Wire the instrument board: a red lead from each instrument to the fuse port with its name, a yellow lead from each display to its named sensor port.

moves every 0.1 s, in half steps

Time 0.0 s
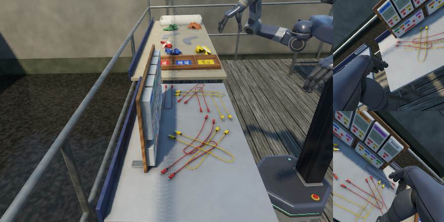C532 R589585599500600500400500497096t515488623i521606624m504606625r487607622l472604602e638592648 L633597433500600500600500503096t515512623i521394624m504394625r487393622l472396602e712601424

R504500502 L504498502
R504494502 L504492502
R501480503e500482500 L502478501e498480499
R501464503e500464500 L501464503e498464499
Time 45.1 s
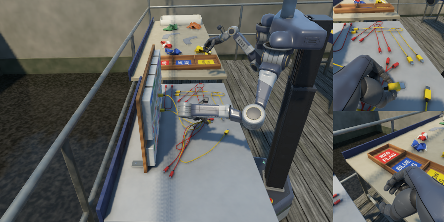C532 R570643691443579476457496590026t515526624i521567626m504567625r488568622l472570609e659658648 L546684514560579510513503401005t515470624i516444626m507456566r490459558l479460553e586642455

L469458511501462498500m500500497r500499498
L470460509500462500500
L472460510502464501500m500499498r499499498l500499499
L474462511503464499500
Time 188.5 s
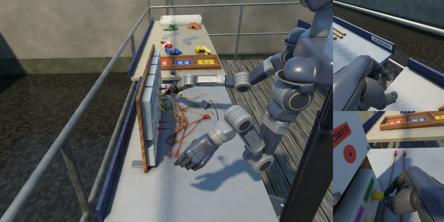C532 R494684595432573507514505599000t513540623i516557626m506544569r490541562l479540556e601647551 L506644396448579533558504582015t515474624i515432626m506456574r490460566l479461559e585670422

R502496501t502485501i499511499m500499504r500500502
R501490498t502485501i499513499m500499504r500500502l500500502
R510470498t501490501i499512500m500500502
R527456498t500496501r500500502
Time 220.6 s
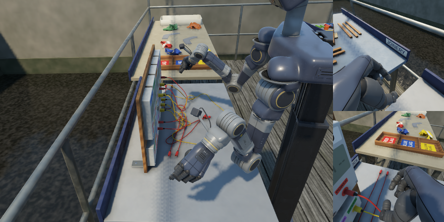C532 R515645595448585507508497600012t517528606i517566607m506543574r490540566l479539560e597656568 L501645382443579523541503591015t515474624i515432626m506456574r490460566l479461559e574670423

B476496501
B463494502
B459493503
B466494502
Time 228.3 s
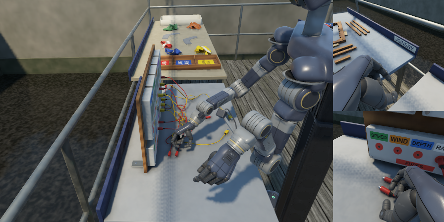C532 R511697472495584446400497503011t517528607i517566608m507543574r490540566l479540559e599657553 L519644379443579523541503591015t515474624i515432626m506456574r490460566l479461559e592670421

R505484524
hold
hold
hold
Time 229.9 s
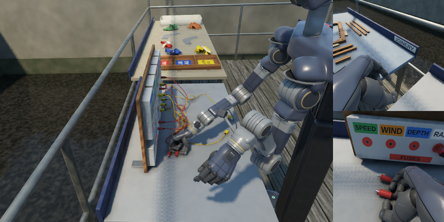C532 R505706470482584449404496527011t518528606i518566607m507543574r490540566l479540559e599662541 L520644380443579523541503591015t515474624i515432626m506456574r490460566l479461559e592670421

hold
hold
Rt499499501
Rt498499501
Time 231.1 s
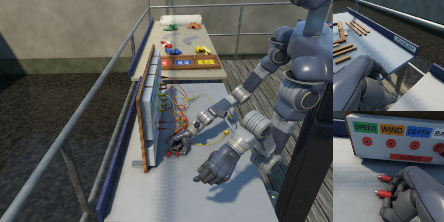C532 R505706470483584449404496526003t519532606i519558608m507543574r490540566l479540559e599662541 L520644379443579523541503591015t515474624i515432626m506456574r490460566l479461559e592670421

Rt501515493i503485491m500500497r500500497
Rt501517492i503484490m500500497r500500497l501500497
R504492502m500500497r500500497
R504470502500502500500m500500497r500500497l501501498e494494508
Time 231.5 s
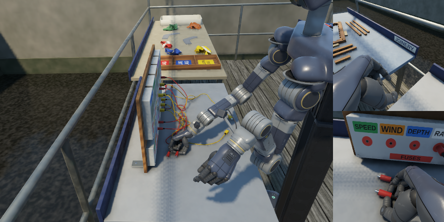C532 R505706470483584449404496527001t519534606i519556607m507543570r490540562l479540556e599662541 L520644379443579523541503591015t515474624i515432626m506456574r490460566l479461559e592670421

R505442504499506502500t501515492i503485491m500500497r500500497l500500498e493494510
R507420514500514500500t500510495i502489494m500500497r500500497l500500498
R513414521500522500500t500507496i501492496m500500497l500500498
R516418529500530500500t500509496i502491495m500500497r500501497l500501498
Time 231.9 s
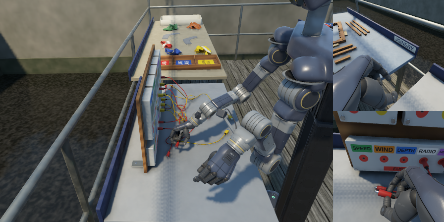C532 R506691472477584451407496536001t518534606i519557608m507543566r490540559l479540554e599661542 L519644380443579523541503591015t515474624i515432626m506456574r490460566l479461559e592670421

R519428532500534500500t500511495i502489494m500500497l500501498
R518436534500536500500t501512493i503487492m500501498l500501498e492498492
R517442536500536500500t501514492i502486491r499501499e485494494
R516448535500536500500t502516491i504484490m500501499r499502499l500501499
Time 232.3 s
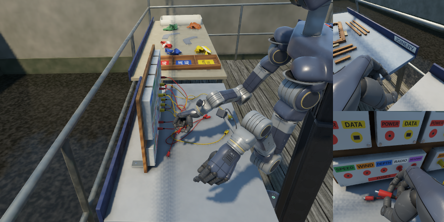C532 R509676480465584458420496560001t518534606i518557608m507544563r490541556l478541551e599662541 L520644379443579523541503591015t515474624i515432626m506456574r490460566l479461559e592670421

R517454538501536498500m500501499
R516460539501536498500
R514462539500536500500r500501500
R513462540500536500500
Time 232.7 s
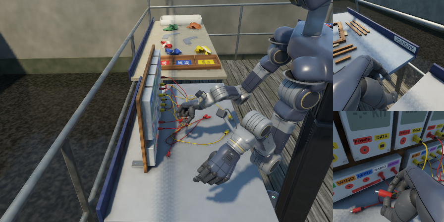C532 R512667489455584469439497579002t518534606i519556608m507545562r490543556l478542551e595660538 L519644379443579523541503591015t515474624i515432626m506456574r490460566l479461559e592670421

R512462544503536499500
R509464545503534499500
R507464544500534500500
R508466547500536500500t501513493i503487492e471480496
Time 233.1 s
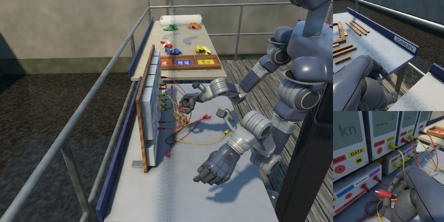C532 R513659499449584482462496592002t518534606i519556608m507545562r490543556l478542551e590658536 L519644379443579523541503591015t515474624i515432626m506456574r490460566l479461559e592670421

R509470545501534498500t501508496i502491495r500501499
R511476541501530498500
R510480537500528500500t500507497i501492496e503508467
R509482541499528502500i501492496e526528429
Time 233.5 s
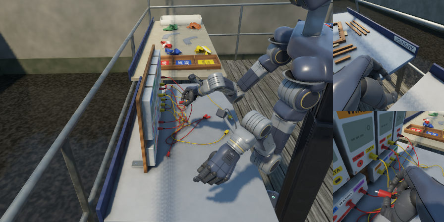C532 R515654508447584495485497599002t518534606i518557608m507545562r490544555l478542551e587656533 L519644380443579523541503591015t515474624i515432626m506456574r490460566l479461559e592670421

R511486546500532500500t500509496i502491495e532528416
R492496549501534498500t501511494i502489493e512508436
R462508547503530499500t501512493i502487492r500499500e484486467
R437516536502522501500t501510495i502490494
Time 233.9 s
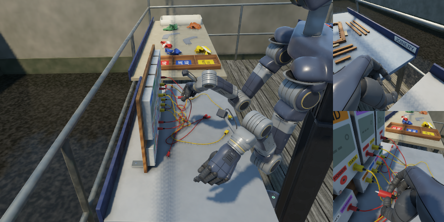C532 R512653519448585507508497600002t518534606i519557608m507545562r490543555l478542551e590658519 L520644379443579523540503591015t515474624i515432626m506456574r490460566l479461559e592670421

R424522520t500508496i501492495
R433520508t501509495i500490494
R451514503499500502500t501511494i502488493
R473508502t502513493i503487492
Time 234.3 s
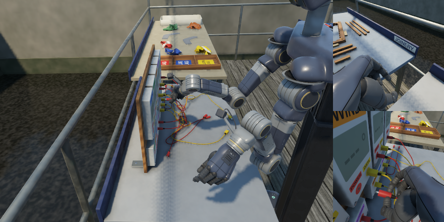C532 R497657521448585510513496599002t518534606i521557608m507545562r490543556l478542551e583653518 L519645380443579523541503591015t515474624i515432626m506456574r490460566l479461559e592670421

R491502501t501514492i500486491
Rt502509495i498491494r500501500
Rt502507496i501492496
Ri500492496
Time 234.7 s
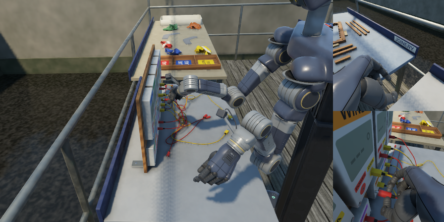C532 R496658521448585510513497599002t518534606i521556608m507545562r490543556l478542551e582652518 L520644379443579523541503591015t515474624i515432626m506456574r490460566l479461559e592670421

hold
hold
hold
R485502504500492500500
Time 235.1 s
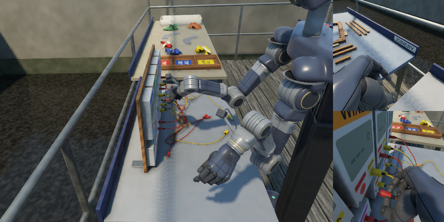C532 R496658521448585510513497599002t519534606i519557608m507545562r490544556l478542551e582652518 L519645379443579523541503591015t515474624i515432626m506456574r490460566l479461559e592670421

R469504506500486500500
R471502507500490500500
R481500505
R486498503
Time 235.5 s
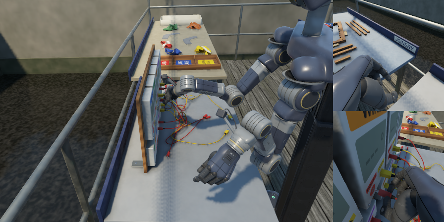C532 R490659522447585506506496600002t519534606i519557608m507545562r490544556l478542551e580650519 L519645380443579523541503591015t515474624i515432626m506456574r490460566l479461559e592670421

R489496500
R496498500
Rt501509496i502490494
Rt501511495i502489493
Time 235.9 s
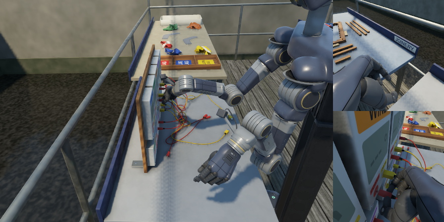C532 R488659522447585506506496600002t519534606i519557608m507545562r490544556l478542551e579649518 L520644379443579523541503591015t515474624i515432626m506456574r490460566l479461559e592670421

Rt501512494i502487492
R499498502t502516491i504484489r499500500
R500494500t503524484i505477482m500500501
R499490497500502500500t504526482i505475479
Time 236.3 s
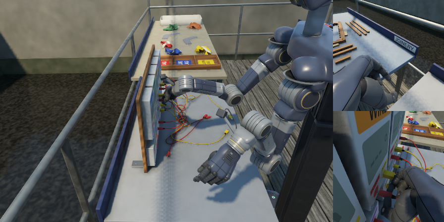C532 R488658522447585506506496600001t518534606i519556608m507545563r490543556l478542551e579649518 L520644380443579523541503591015t515474624i515432626m506456574r490460566l479461559e592670421

R496490498t504527481
R493490497
R488492497m500500499
R486494496
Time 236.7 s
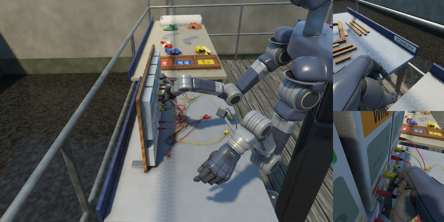C532 R487658522448585507508496600001t517535606i518557608m507545563r489543556l478542551e578648518 L520644380443579523541503591015t515474624i515432626m506456574r490460566l479461559e592670421

R485492496
R483492495
R481492494
R483494493
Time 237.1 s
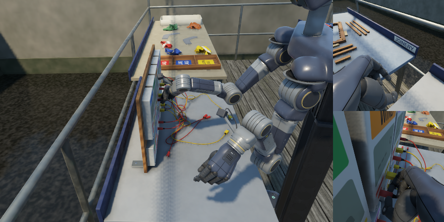C532 R486658522448585507508496600001t516536606i518558608m507545562r489543556l478542551e577646517 L520644380443579523541503591015t515474624i515432626m506456574r490460566l479461559e592670421

R485492494501498503500
hold
hold
R494496498t504520487i505478485
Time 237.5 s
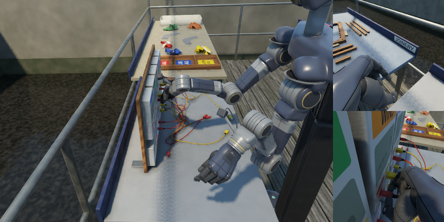C532 R486658522448585508508496600000t516536605i518558608m507545562r489543556l478542551e577646517 L520644380443579523541504591015t515474624i515432626m506456574r490460566l479461559e592670421

R502498501t502507496i502491496
R502496501t500499500i500501500
R503492499t500498500i500502500
R509476499t499497500i499503500
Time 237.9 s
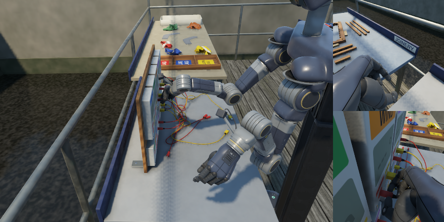C532 R486657522447585507507496600003t516534606i518560609m507545562r489543556l478542551e577647517 L519645379443579523541503591015t515474624i515432626m506456574r490460566l479461559e592670421

R524458499t500496500i500503499
R550450500t500494500i499506499m500499505r500498504l500498503
R574454499500496500500t501496500m500498507r500499503l500499503
R582472496500484500500t501498501m500498508r500498506l501498506
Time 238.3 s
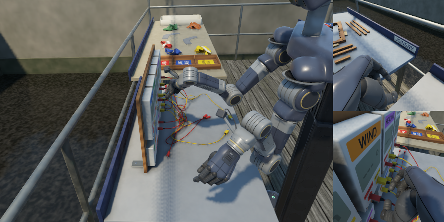C532 R495648521447585506506496600011t516529606i517565608m507544567r490542558l478541553e580650518 L519645379443579523541503591015t515474624i515432626m506456574r490460566l479461559e592670421

R576494491500474500500t501499501m500500506r500499504l501500504
R561510489500468500500m500501504r500500504l500500503
R543516490500464500500t501500500m500501503r500500502l500500502
R534516493500464500500r500500502
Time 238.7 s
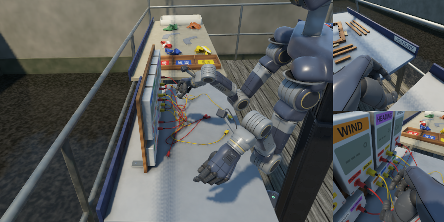C532 R508648518447584494483496598012t517528607i517566608m507544573r490541563l478540558e591659522 L520644379443579523541503591015t515474624i515432626m506456574r490460566l479461559e592670421

R527516494500464500500r500500502
R524516495500464500500r500500502l501500501
R521518496500464500500
R522518499500464500500r500499501l501499501
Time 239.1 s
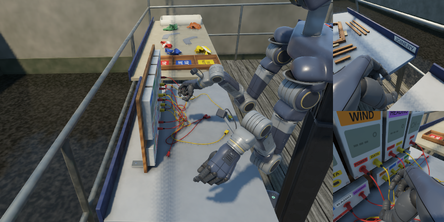C532 R513652516450584480456496590012t517528606i517566608m507544574r490541566l479540559e602665526 L520644380443579523541503591015t515474624i515432626m506456574r490460566l479461559e592670421

R526520500498466499500
R530524500497466501500
R534526502499464502500
R543528501499464502500
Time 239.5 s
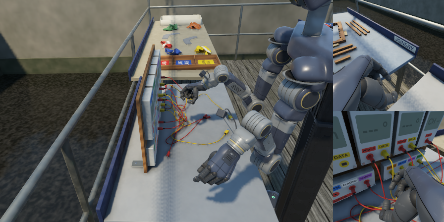C532 R520658516458584467434496575012t517528606i517566608m507544574r490540566l479539560e615670528 L519644380443579523541503591015t515474624i515432626m506456574r490460566l479461559e592670421

R549530502500464500500
R556534500500464500500
R561536500500466500500
R559534499499470502500
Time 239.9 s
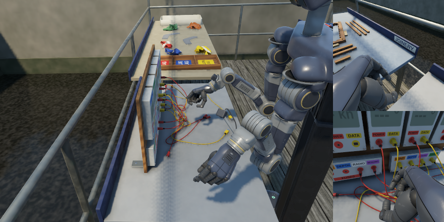C532 R532665515468584457417496555012t517528606i517566608m507544574r490540566l479539560e633672526 L520644380443579523541503591015t515474624i515432626m506456574r490460566l479461559e592670421

R548528499499474502500
R529516499500484500500
R511506500
hold
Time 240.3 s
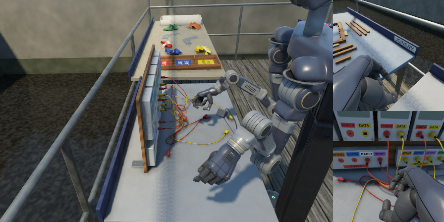C532 R539669515473584453410496544012t517528606i517566608m507544574r490540566l479539560e641671523 L520644380443579523541503591015t515474624i515432626m506456574r490460566l479461559e592670421

hold
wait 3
R503500499
hold
hold
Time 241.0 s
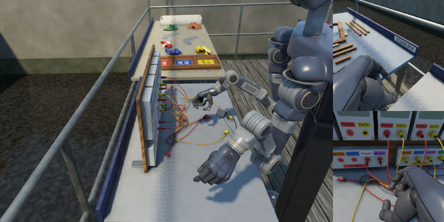C532 R539669515473584453410496544012t517528606i517566608m507544574r490540566l479539560e641671523 L520644380443579523541503591015t515474624i515432626m506456574r490460566l479461559e592670421

hold
B499502505
B498507519
B497514537
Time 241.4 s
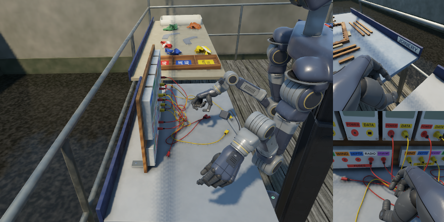C532 R537669510475584451409496541012t517528606i517566608m507544574r490540566l479539560e640671521 L523644374442579520537504593015t515474624i515432626m506456574r490460566l479461559e594670419

B496520551
B495522555
B495520550
B496514536
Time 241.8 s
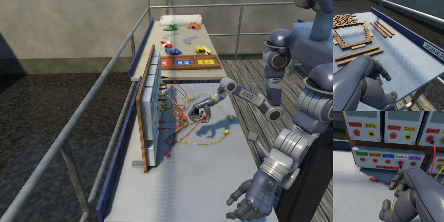C532 R532669482483584449404496526012t517528606i517566608m507544574r490540566l479539560e632671512 L539645346439579511522503597015t515474624i515432626m506456574r490460566l479461559e602670403

B498506516
hold
hold
hold
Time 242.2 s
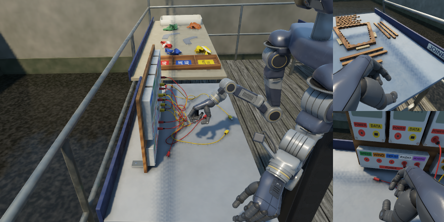C532 R532669482483584448403496525012t517528606i517566608m507544574r490540566l479539560e631671510 L541644346439579510521504598015t515474624i515432626m506456574r490460566l479461559e604670401

hold
hold
hold
hold
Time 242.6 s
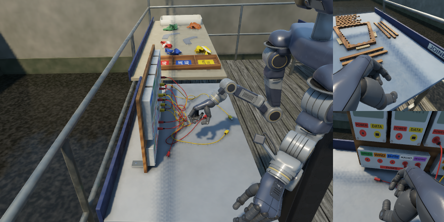C532 R532669481483584448403496525012t517528606i517566608m507544574r490540566l479539560e631671510 L541645345439579510521503598015t515474624i515432626m506456574r490460566l479461559e604670401

hold
hold
R469498496
R433494489
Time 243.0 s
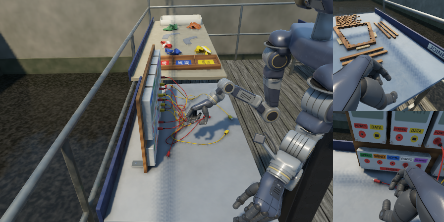C532 R527669480483584448403496525012t517528606i517566608m507544574r490540566l479539560e628672510 L541644345439579510521503598015t515474624i515432626m506456574r490460566l479461559e604670401

R411488484
R404488485
R410504486500500500500
R421528486
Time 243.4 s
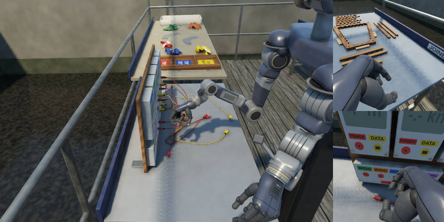C532 R507669477484584448403497524012t517528606i517566608m507544574r490540566l479539560e607670512 L541645345439579510521503598015t515474624i515432626m506456574r490460566l479461559e604670401

R440560487
R458586491499500502500
R471592486
R478584480
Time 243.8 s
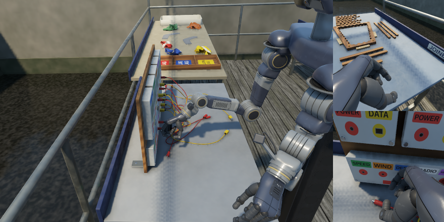C532 R497687474484584448403497524012t517528606i517566608m507544574r490540566l479539560e604670512 L541644345439579510521503598015t515474624i515432626m506456574r490460566l479461559e604670401

R489566476
R496546479
R501524487
R502506496
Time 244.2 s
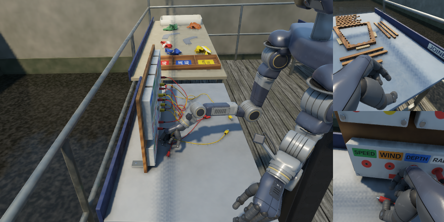C532 R496695470484584448403496524012t517528606i517566608m507544574r490540566l479539560e604670511 L541644345439579510521503598015t515474624i515432626m506456574r490460566l479461559e604670401

hold
hold
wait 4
R496518498
R493538497
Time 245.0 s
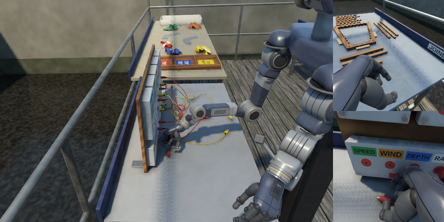C532 R495698469484584448403496524012t517528606i517566608m507544574r490540566l479539560e604670511 L541644345439579510521503598015t515474624i515432626m506456574r490460566l479461559e604670401

R496552498
R501552503
R503532503
R501508503500502500500
